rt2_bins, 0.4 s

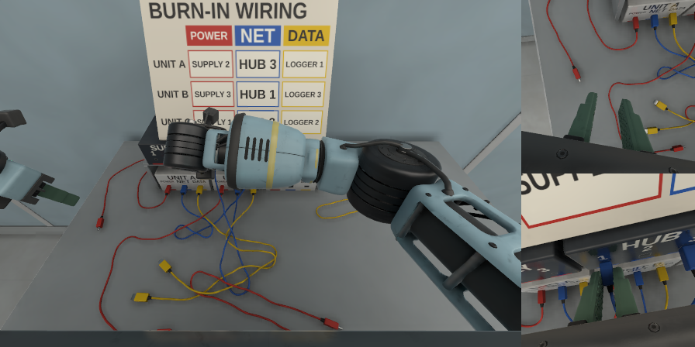R 559 118 147, 62 0 -79, 1 -100 1, 14. L 412 383 203, 30 -10 -95, -34 -94 -1, 28. Base. Head 0 48. Camera 162 0 547, 67 0 -74, 0 -100 0

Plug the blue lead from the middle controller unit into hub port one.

0 132 128 128 128 128 128 254 128 128 128 128 128 128 190 128 128 128 128 128
